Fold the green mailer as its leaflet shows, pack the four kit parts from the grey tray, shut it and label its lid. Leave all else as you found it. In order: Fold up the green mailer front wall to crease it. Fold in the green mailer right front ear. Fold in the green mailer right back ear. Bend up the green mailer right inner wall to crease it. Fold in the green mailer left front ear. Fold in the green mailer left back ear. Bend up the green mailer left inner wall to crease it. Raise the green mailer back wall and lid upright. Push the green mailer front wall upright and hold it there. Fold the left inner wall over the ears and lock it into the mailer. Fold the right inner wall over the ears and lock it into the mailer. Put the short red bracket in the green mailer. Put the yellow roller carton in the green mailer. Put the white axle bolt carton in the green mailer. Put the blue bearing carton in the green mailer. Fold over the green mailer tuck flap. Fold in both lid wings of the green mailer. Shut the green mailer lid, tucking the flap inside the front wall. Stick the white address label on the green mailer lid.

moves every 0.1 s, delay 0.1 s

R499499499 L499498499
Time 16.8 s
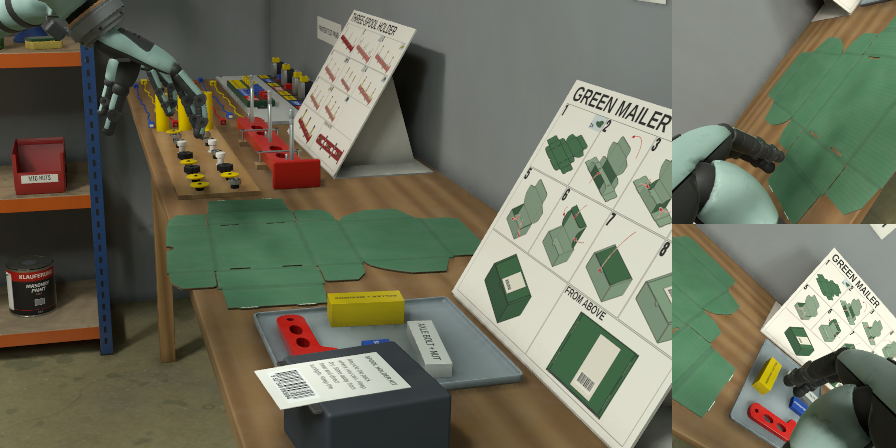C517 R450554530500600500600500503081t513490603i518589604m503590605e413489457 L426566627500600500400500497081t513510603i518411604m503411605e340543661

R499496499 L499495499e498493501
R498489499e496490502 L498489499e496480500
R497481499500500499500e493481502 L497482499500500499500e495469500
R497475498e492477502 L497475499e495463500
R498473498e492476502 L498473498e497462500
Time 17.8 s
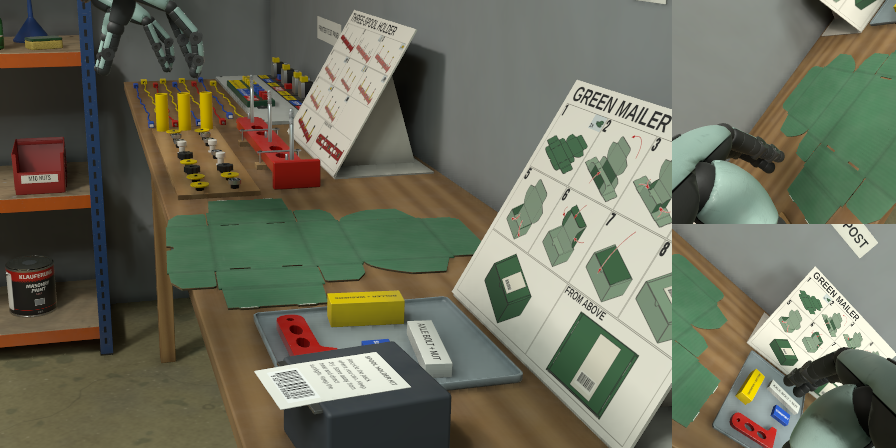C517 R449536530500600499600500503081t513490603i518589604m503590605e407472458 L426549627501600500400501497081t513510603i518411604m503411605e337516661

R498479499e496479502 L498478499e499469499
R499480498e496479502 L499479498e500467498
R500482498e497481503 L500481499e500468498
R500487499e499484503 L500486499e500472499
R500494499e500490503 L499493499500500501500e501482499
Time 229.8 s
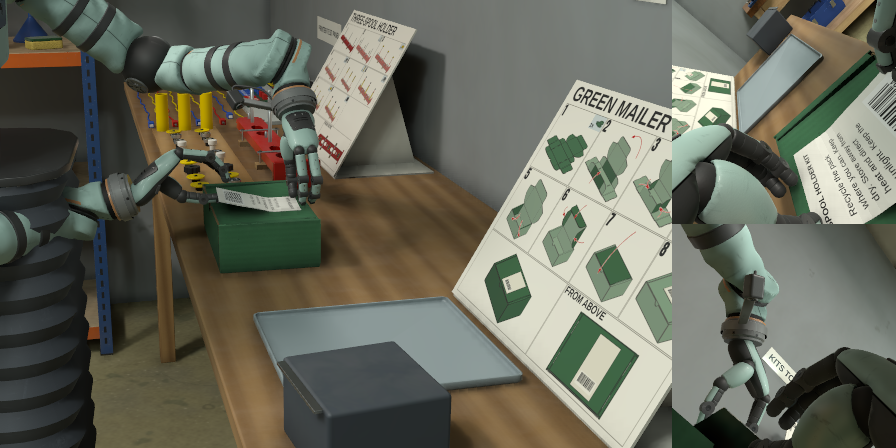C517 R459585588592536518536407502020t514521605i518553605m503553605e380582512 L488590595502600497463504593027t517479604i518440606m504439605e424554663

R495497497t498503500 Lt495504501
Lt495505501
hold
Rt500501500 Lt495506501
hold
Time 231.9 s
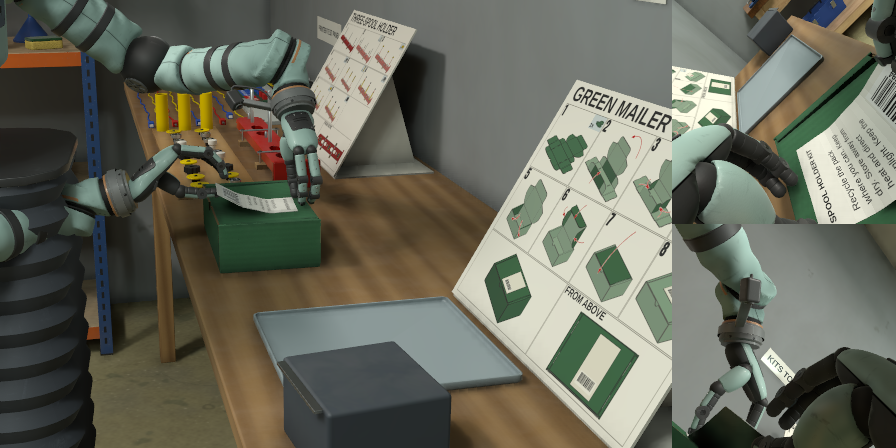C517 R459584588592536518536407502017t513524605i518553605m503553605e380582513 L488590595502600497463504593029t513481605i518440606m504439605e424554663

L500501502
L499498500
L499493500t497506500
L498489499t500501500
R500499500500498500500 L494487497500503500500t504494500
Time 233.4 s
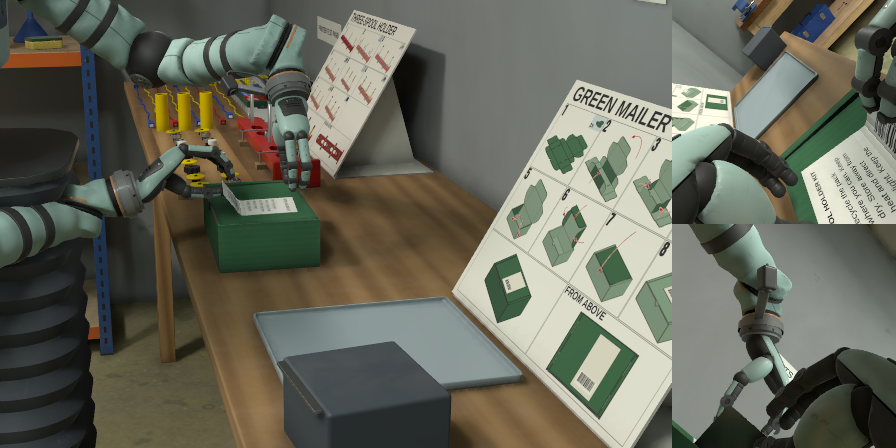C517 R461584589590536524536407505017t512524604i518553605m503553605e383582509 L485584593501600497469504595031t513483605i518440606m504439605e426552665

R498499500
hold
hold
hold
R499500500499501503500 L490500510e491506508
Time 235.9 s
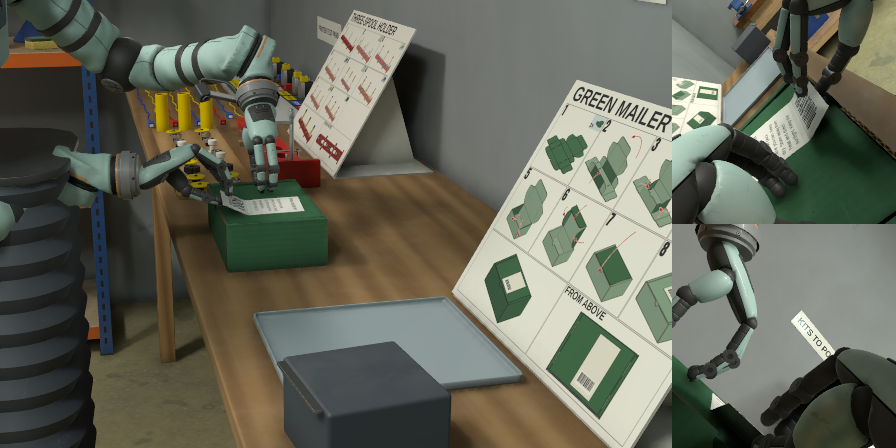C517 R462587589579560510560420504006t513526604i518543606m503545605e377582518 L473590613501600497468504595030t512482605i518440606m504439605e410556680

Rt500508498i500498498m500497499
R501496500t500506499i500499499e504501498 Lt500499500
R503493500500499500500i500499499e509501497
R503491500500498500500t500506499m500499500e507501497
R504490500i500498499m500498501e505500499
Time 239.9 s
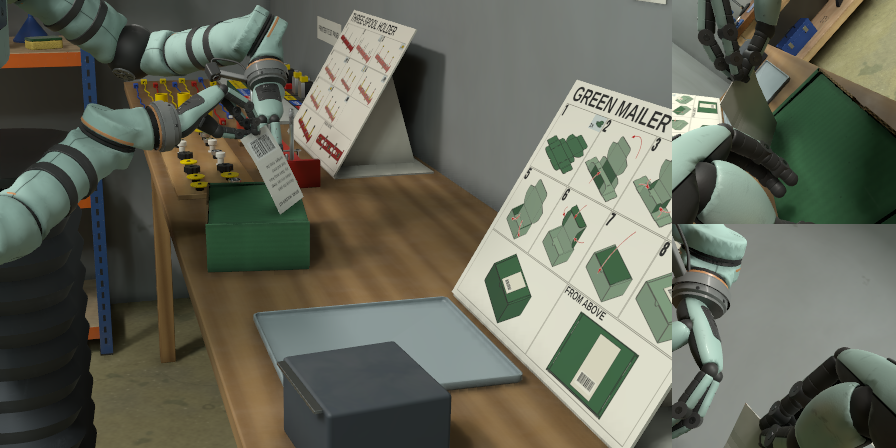C517 R471566590572553545544416531000t511532604i517539605m503540605e404576494 L476583617501600496478504598031t512483605i518440606m504439605e415550683

R500498499498481500500 L504497506
R500498499498481500500
R500499498497482501500
R500499498497483501500
R500498499498489500500
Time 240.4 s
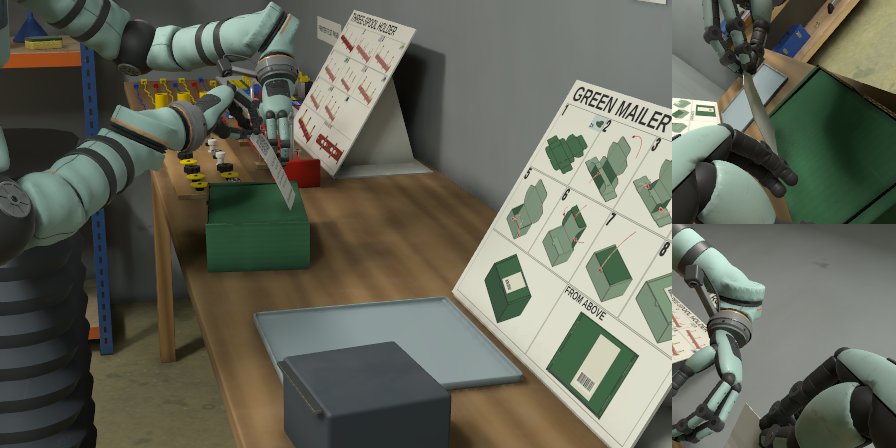C517 R471566590554557563532418547000t511532604i517539605m503540605e417565482 L478582619501600496481504598031t512483605i518440606m504439605e416549683

hold
hold
hold
hold
hold
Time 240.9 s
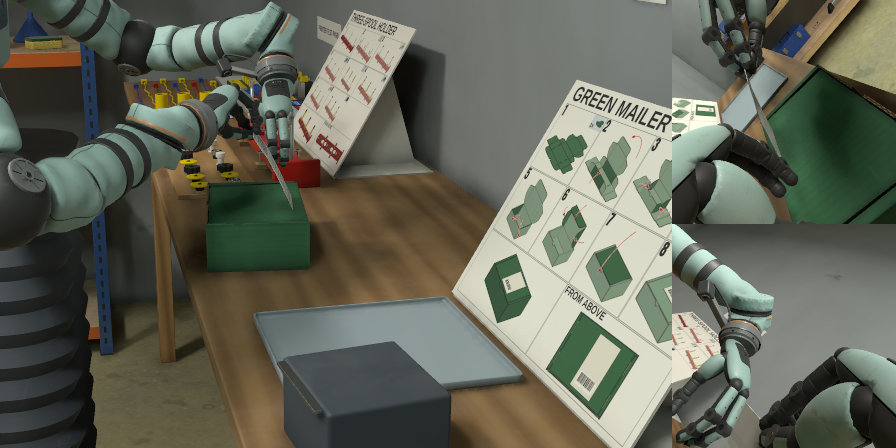C517 R471566590547558566528419551000t511532604i517539605m503540605e421561479 L478582619501600496481504598031t512483605i518440606m504439605e416549683

R498499501
hold
hold
hold
R496502500501500494500
R493506500502500487500
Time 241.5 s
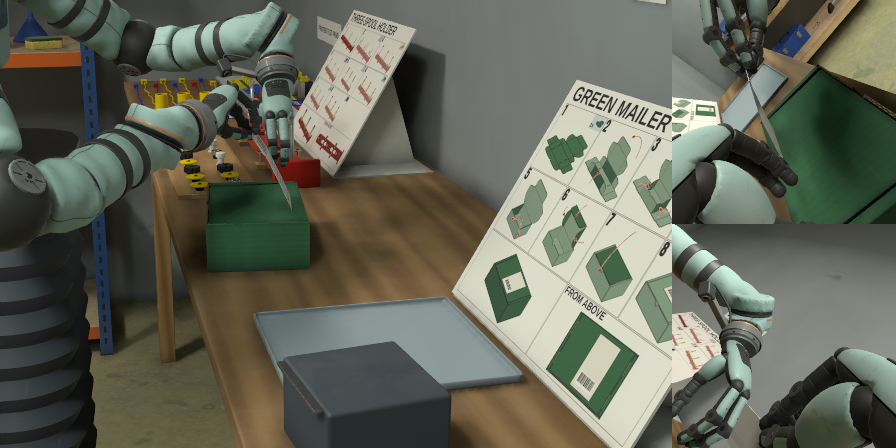C517 R471566591547558566528419551000t511532604i517539605m503540605e421561480 L478582619501600496481504598031t512483605i518440606m504439605e416549683

R491508499502500486500
R490509499502500487500 L499498500
R489511499501500490500t502505499
R489512499500500493500t502506498i500497499m500498499
R489511499501500495500e460513526
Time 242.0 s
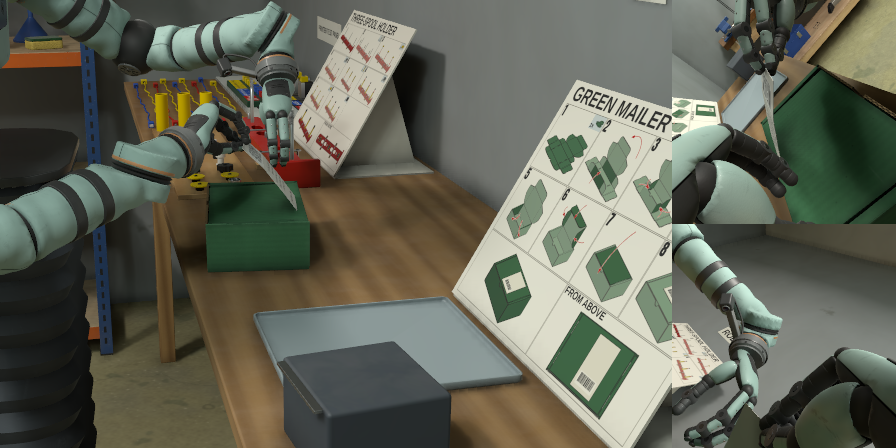C517 R467571590559544568508413549000t511532604i517539605m503540605e397576491 L478582619501600496481504598031t512483605i518440606m504439605e416549683

R489511498501500495500t502504499 L500499498
R489512499501500493500 L502498488
R490512499501500491500t501504499 L505497477
R492512498501500491500 L507497473e513503480
R493512498501500491500 L508498472
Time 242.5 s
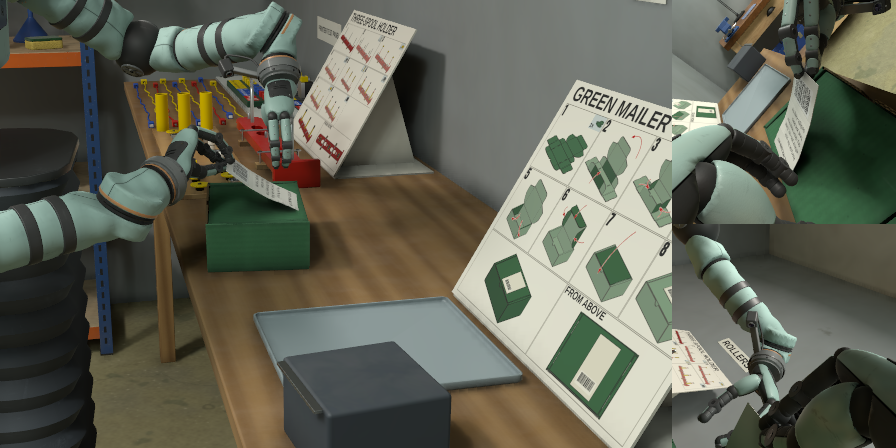C517 R461577590564535569497412548000t511532604i518539604m503539605e378581504 L479582614501600496481504598031t512483605i518440606m504439605e419549679

R493512499501500491500t502505499e492501510 L507497472
R494511500501500492500e498501504 L506497474
R497506500500500495500e501500501 L503498484
Re501500499
hold
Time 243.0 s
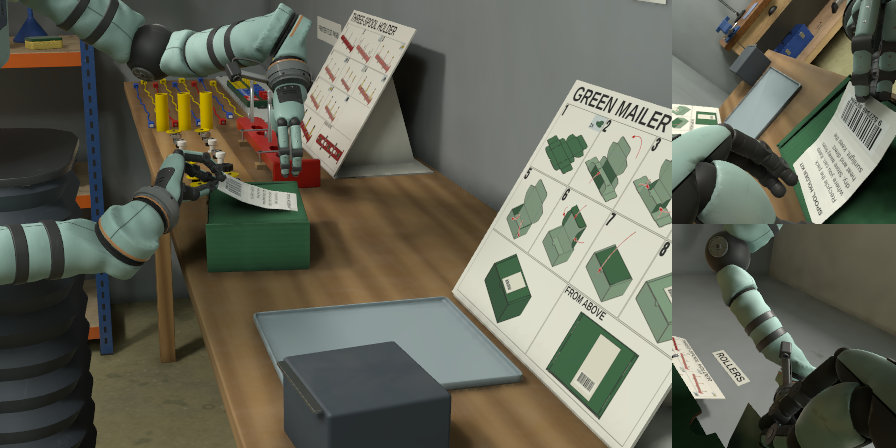C517 R459583590568524569484413546000t511533605i518539604m503539605e374581509 L483581600501600497481504598031t512483605i518440606m504439605e425550670

R499498500500500500500
R499498500
hold
R499500499499500499500 L499500493
R499501499496498498500 L498502480
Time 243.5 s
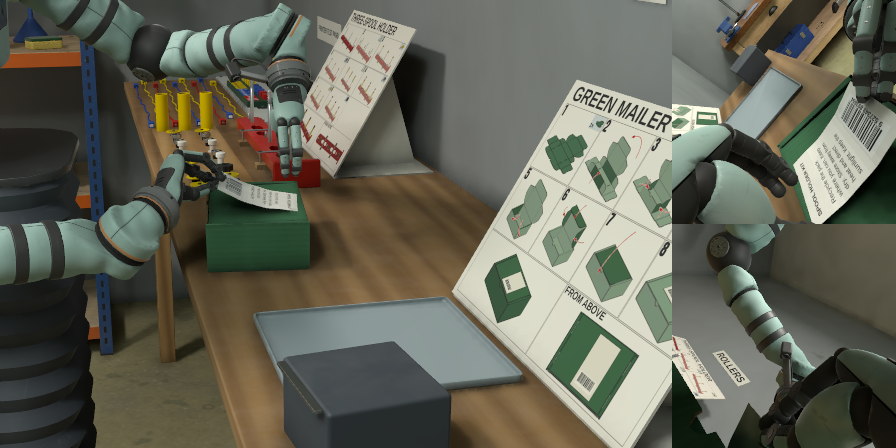C517 R459583590569524569483413547000t511533605i518539604m503539605e374581509 L483581600501600496481504598031t512483605i518440606m504439605e425550669

R498502499495497498500 L498507476
R498503499496498498500 L498514483
R498504499497499498500 L498516491
R498503500 L498512497
R498502501500500499500 L498508500
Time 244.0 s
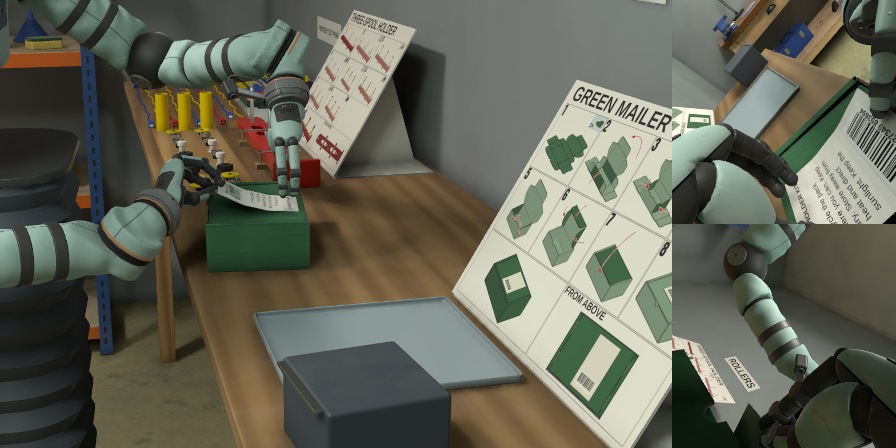C517 R458586589567526569479417552000t511533605i518539604m503539605e376581506 L483587592501600496481504598031t512483605i518440606m504439605e426553663

L499507501
L500505500
R499499500 L499503500
hold
Lt500499500
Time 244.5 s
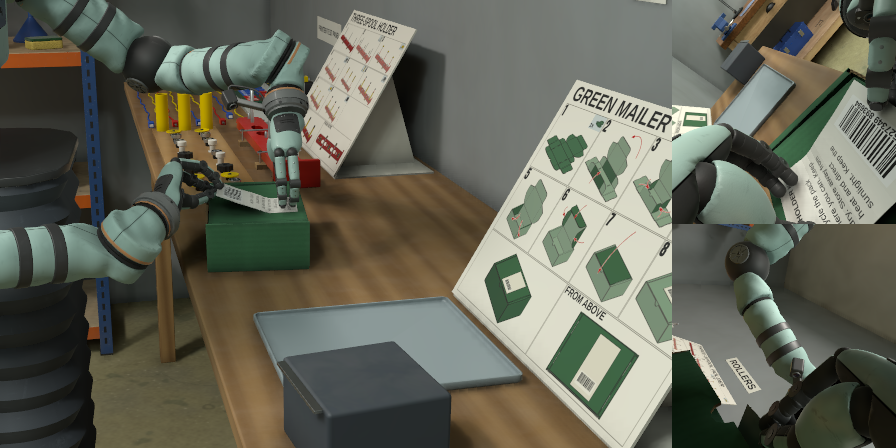C517 R458586589568526569478417552000t511532605i518539604m503539605e376581506 L483590592501600497481504598030t512482604i518440606m504439605e425554662

hold
hold
hold
R500499499
hold
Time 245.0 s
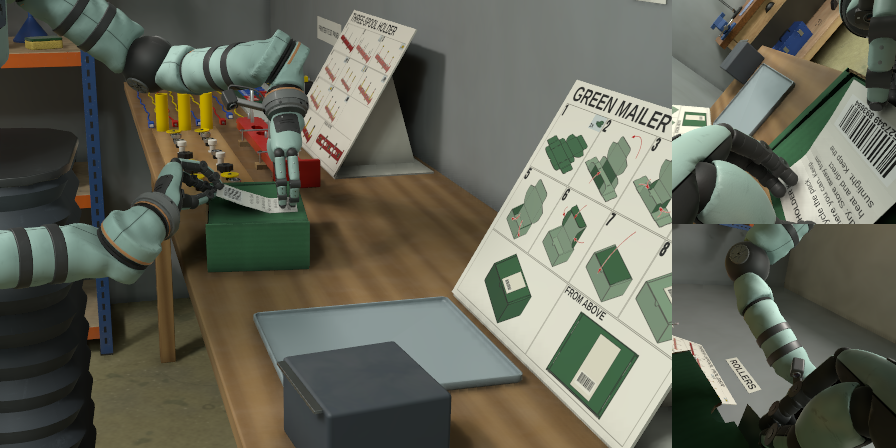C517 R458586589567526569478417552000t511532605i518539604m503539605e376581506 L483590592501600497481503598030t513482604i518440606m504439605e425554663

Lt501499500
hold
hold
R501498500500500503500 L499499500
R501498500499500506500 L498496500
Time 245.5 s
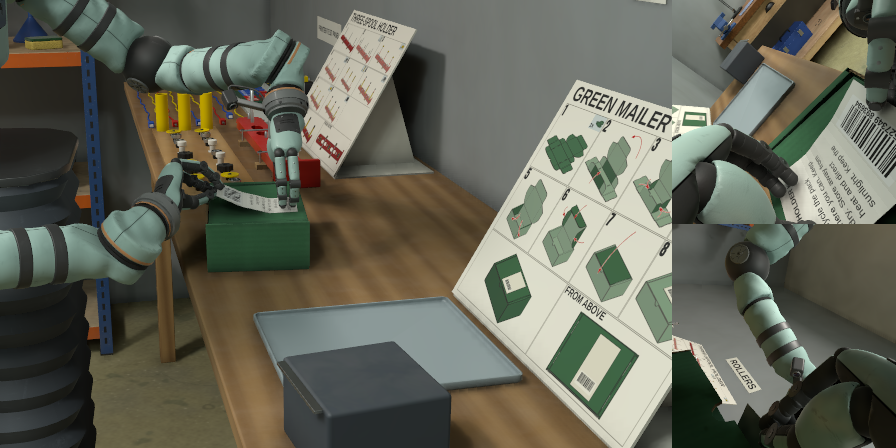C517 R458586589567526569478417552000t512533605i518539604m503539605e376581506 L483590592501600497481503598030t513482604i518440606m504439605e425554663

R501498499499500506500 L494493499
R501498499500500506500 L488491499t500501500
R500499500500500507500 L481493498
R500498500499500506500 L477497497
R500498500499500503500 L481502498
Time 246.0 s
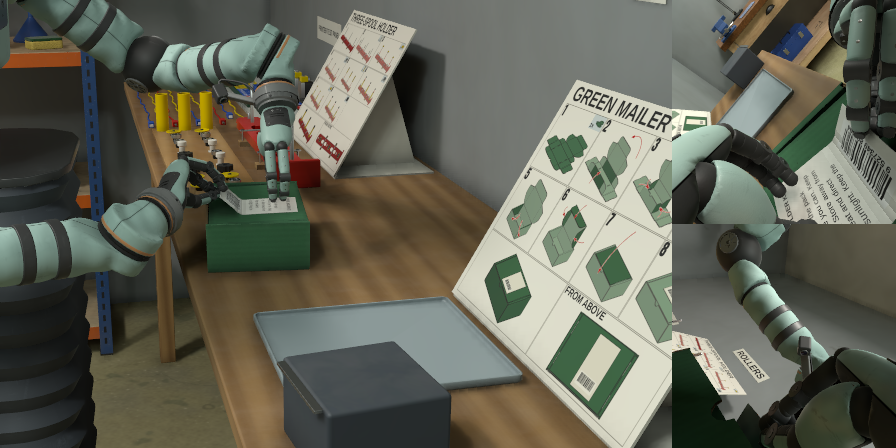C517 R459587589564534569489416552000t512533605i518539604m503539605e378581503 L478587591501600496481504598030t513482604i518440606m504439605e423554665

L487505499
L494506499
L498506500
L499504500
L499504500
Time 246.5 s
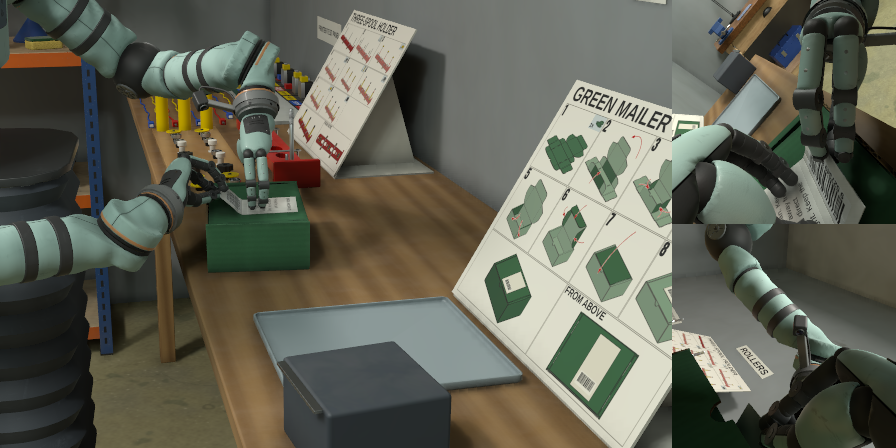C517 R459587589563537569491416553000t512533605i518539604m503539605e379580502 L472590591501600496481504598030t513482604i518440606m504439605e420557667

hold
hold
Rt501505498i500502500m500502500 Lt500500501
hold
Rm500502500
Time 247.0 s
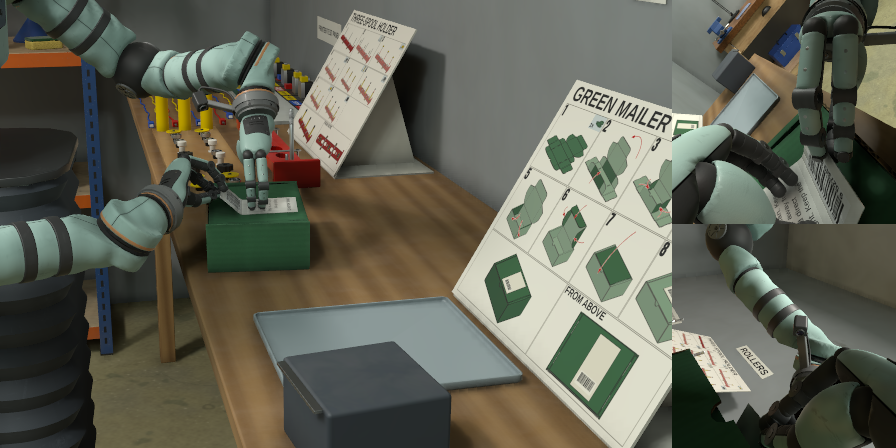C517 R459587589563537569491416553000t512533605i518539605m503540605e379580502 L472590591501600497481503598030t513482604i518440606m504439605e420557667

Ri500502501m500502500
Rt502505499m500502500
Rm500502500
Ri500502501m500502500
Rm500502500
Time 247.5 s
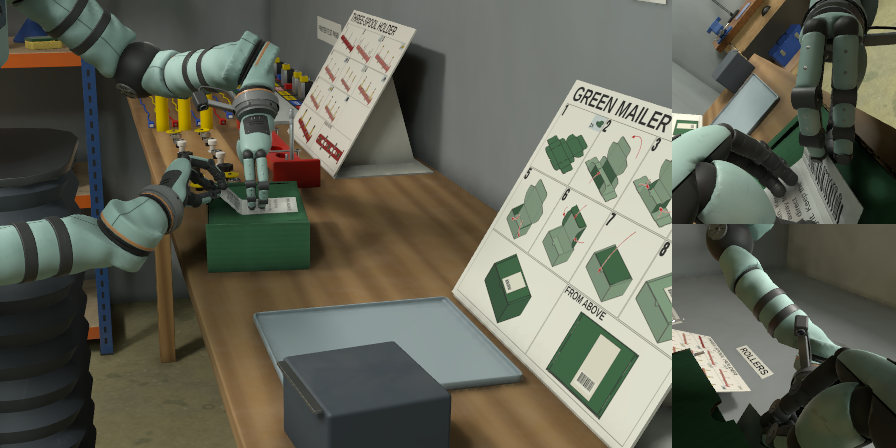C517 R459587589563537569491416553000t511534604i518542605m503543605e379580502 L472590591501600497481503598030t513482605i518440606m504439605e420557667

Ri500502501m500502500
Rm500502500
Ri499502501m500502500
Rm500502500
Rt501497500i500502499
R498498501t501490500i500507499m501506500
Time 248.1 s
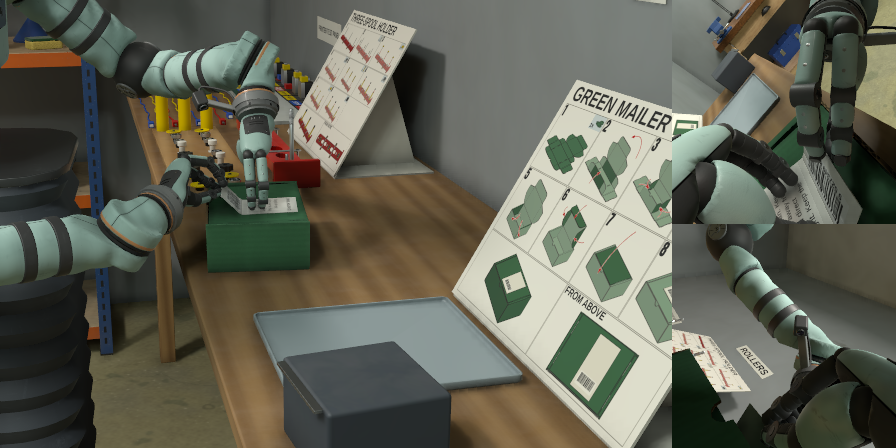C517 R459587589563537569491416553000t512535604i517545606m503547605e379580502 L472590591501600497481503598030t513482605i518440606m504439605e420557667

R497497502t501485500i501513500m501509500
Rt501486500i500509500
R499498501t500489500
R498497501t498491500
R498497500
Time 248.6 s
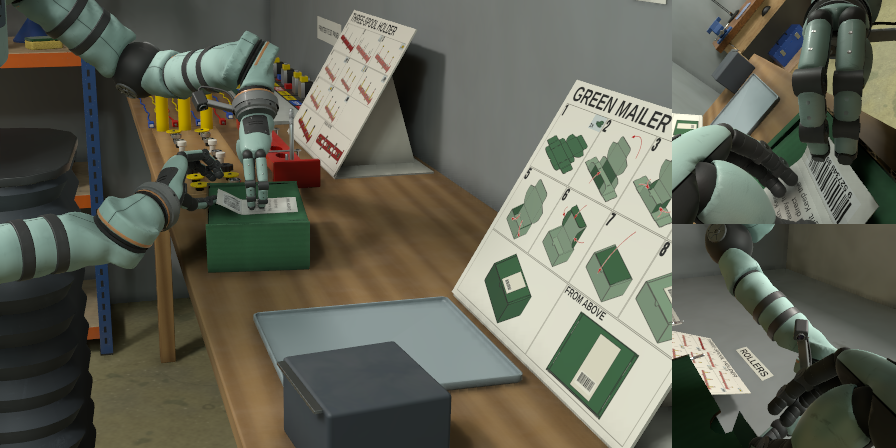C517 R458586590563537569491416553022t515521604i518555605m504556605e378580502 L472590591501600497481503598029t512481605i518440606m504439605e420557667

R498497500t498500500 Lt500501500
R498497501t499505501
Rt500506501
hold
hold
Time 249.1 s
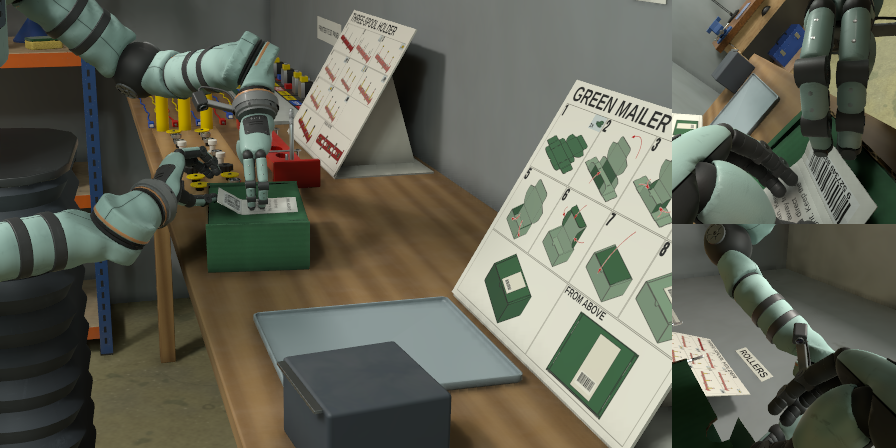C517 R457585590563537569491416553022t513521605i517555605m504556605e378580502 L472590591501600497481503598030t513482604i518440606m504439605e420557667

hold
R498499500 Lt500501501
R496498500
R493497498
R492496497
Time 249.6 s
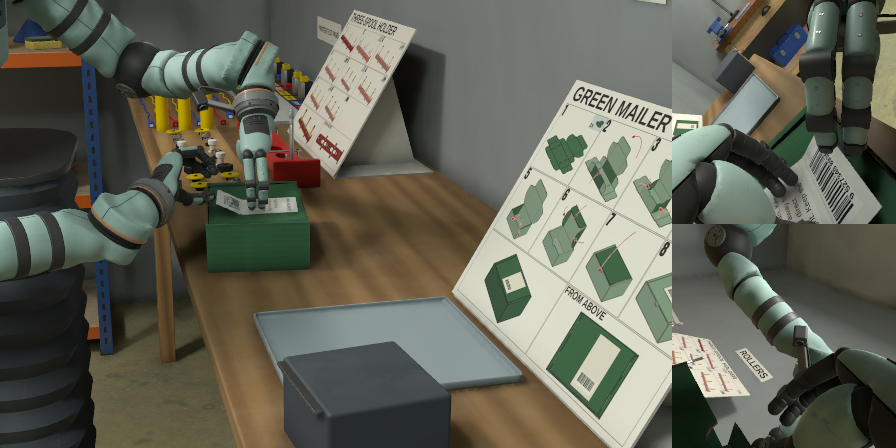C517 R456585590563537569491416553021t513523605i517555605m504556605e377580502 L472590591501600497481503598030t513482605i518440606m504439605e420557667

hold
hold
R500499500
hold
R499497497t500498500i500503500m500502501
R493490486t500492500i500509500m500508501 L499504500499499500500
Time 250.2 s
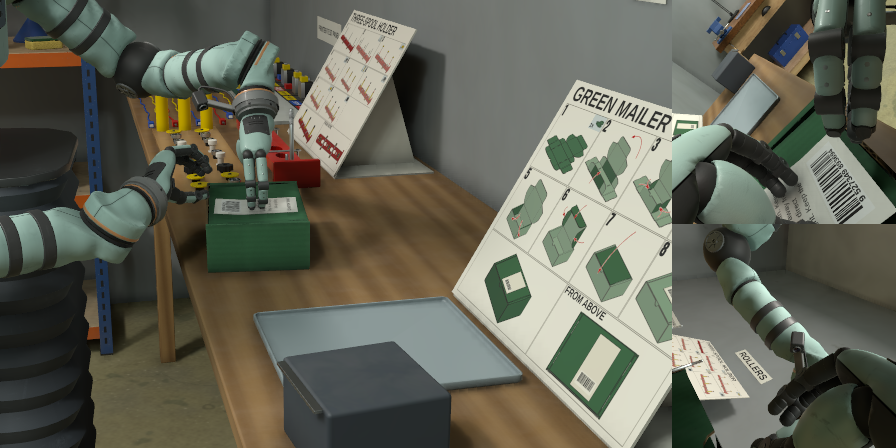C517 R454584590563537569491416553021t513523605i517555605m504556605e375580501 L472590591501600497481503598030t513482605i518440606m504439605e420557667

R488483473500500501500t500487499i500513500m500513500 L498504499
R492481467499503507500t500488500i500512500m500512500 L494504498
R499481465498506513500 L489504498
R504482464498508517500t500496500 L485504498t504500500e488510502
R507483464498510519500 L483504498499499500500t506500500
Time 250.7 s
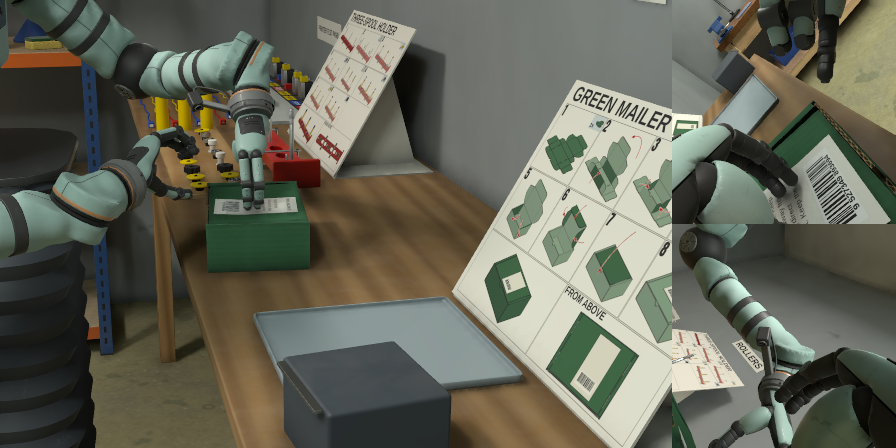C517 R451577575561545565503417555048t513510605i518570605m504569605e372572485 L470590590501600497480503598030t508482604i518440606m504439605e419557668

R509485464497510519500 L483504499t507501500
R511487463497510519500 L485504499t508501500
R514489463497510519500 L488504499t508502501
R514492466497509517500 L491504500t509502501
R509495480498505510500 L495502501
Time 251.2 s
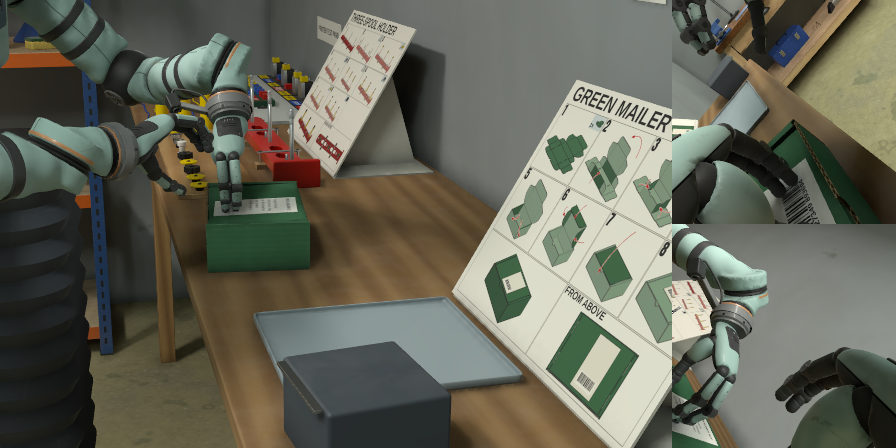C517 R456570554550569552543428555050t513508605i518571605m504570606e389545456 L463591589501600497479503598029t510481604i518440606m504439605e415560669

R503497494 L496499501t508502501
R500498500500501500500 L497494501
L498488501t503502501
L499481501t497500500
L499478501t495499500
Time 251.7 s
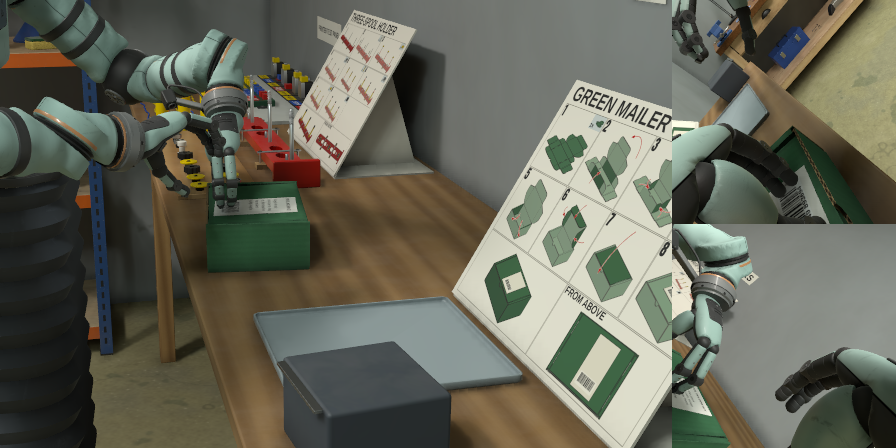C517 R459570548546575548552433554050t513508605i518571605m504570606e391538452 L461588589501600496479504598031t518483605i518440606m504439605e415560670

L499485500
L499494500t497499500
hold
hold
hold
hold
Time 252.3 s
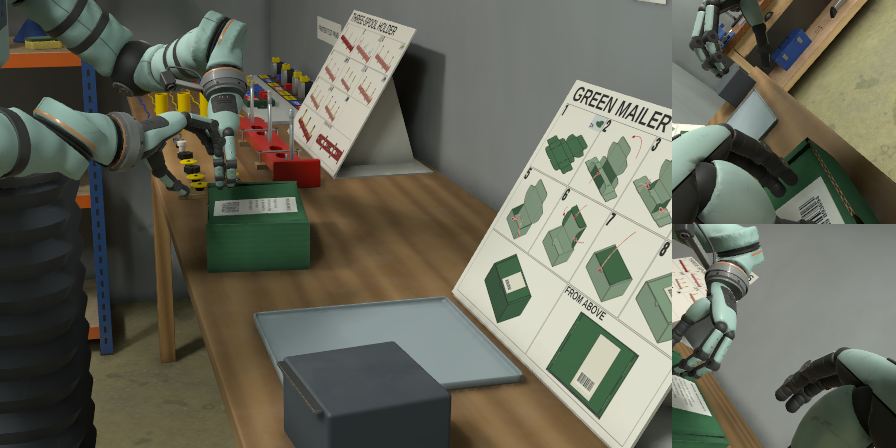C517 R459570548546574548552433554050t513508605i518571605m504570606e391538452 L461583589501600496479504598030t513482605i518440606m504439605e417557671

R498499501 L499499502
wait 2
R499499501
hold
L498498504t500502500i500498500m500498501
L495495522500496500500t500508500i500492500m500492501
L492491541499491499500t500513500i500487500m500487500e475498531
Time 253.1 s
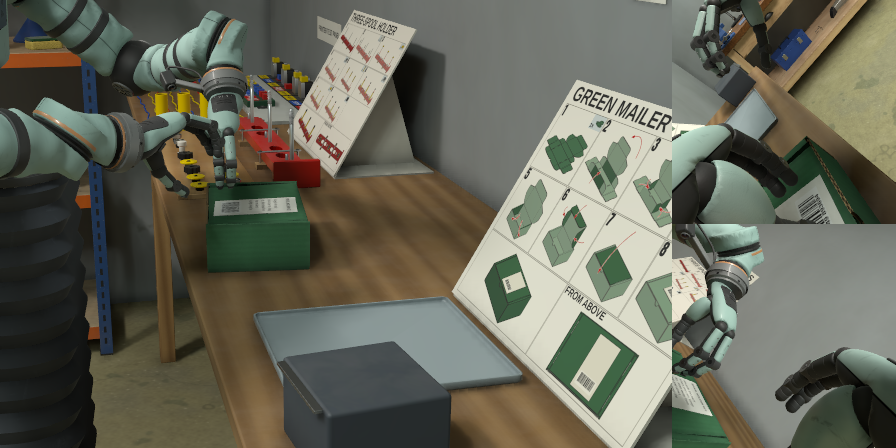C517 R458570548546574548552433554050t513508605i518571605m504570606e391538452 L461583590501600496479504598031t513482605i518439606m504439605e417557672

L490490549498489499500t500513500i500488500m500488500e468497535
L489490551499489500500e467493535
L490490550499490500500
L491490549499490500500
L491490548499489500500
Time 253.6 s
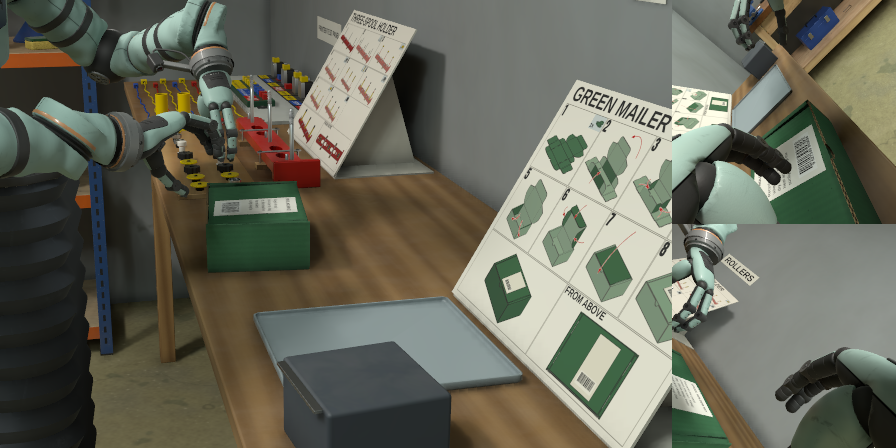C517 R458570549546574548551433554050t513508605i518571605m504570606e391538452 L457578615503600494461507592059t513496605i518425606m504425606e400553691

L491490548499489500500e462485525
L490490549499490500500e461484522
L490490546499491499500e464482519
L494494527500494500500e479489511
L498497508
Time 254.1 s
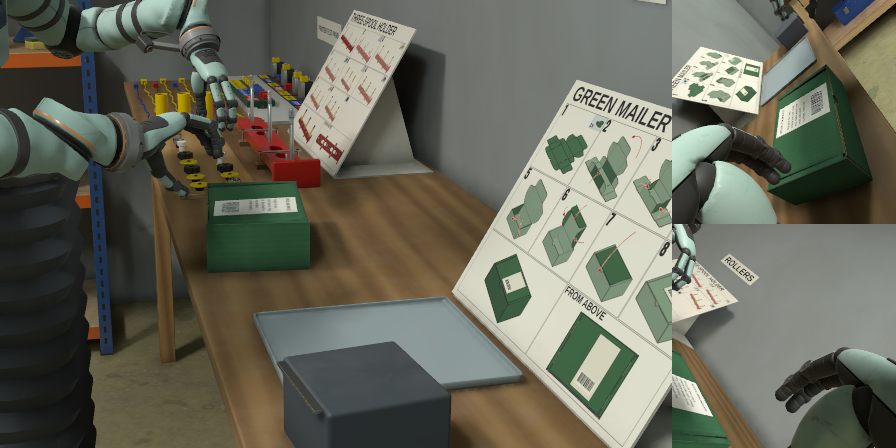C517 R458570549546574548551433554050t513508605i518571605m504570606e391538452 L453573642506600492444510582060t513497605i518425606m504425606e379544705

hold
L501499499
hold
hold
hold
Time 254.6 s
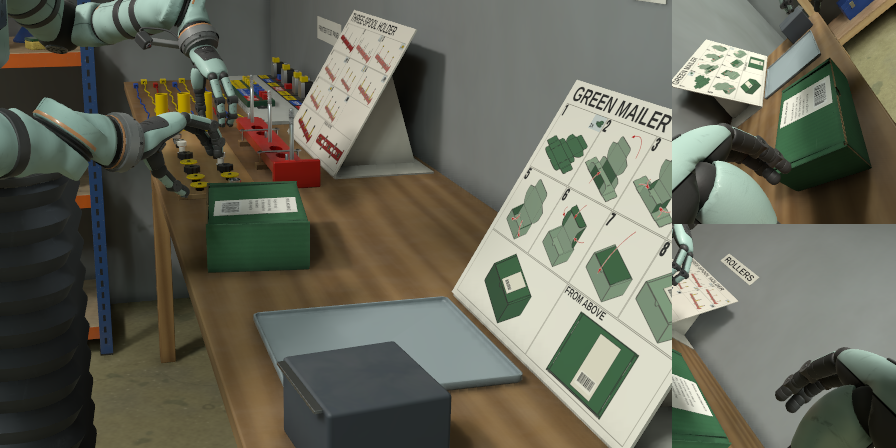C517 R459570549546574548552433554050t513508605i518571605m504570606e391538452 L453572644505600493442509581060t513497605i518425606m504425606e378543706

hold
hold
hold
hold
hold
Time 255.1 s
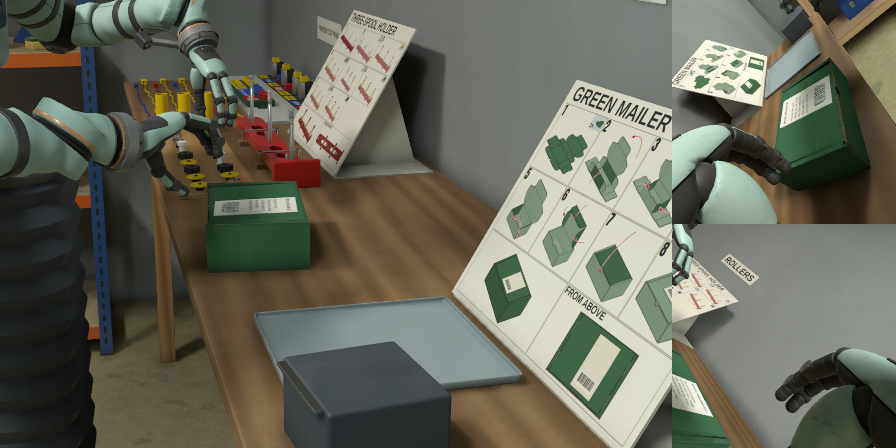C517 R458570549546574548552433554050t513508605i518571605m504570606e391538452 L452572644505600493442509581060t513497605i518425606m504425606e378543706

hold
hold
hold
hold
hold
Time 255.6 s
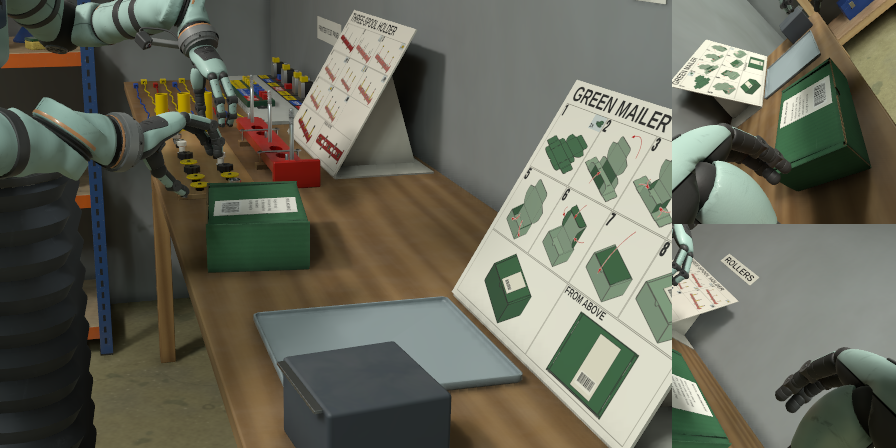C517 R458570549546574548552433554050t513508605i518571605m504570606e391538452 L452572644505600493442509581060t513497605i518425606m504425606e378543706

done
